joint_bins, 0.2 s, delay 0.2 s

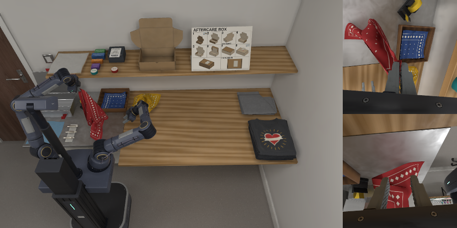R joints 77 48 70 98 -22 69 -94, 413 -288 948, 0 71 -71, -100 -1 -1, 34. L joints -27 25 39 69 -46 95 -32, 425 -20 1270, 41 -1 -91, 91 1 41, 2. Torso joints 517. Base. Camera -847 -708 2449, 66 3 -75, 1 -100 -3

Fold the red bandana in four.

128 128 128 127 128 128 128 80 128 128 128 128 128 128 128 1 128 128 128 128
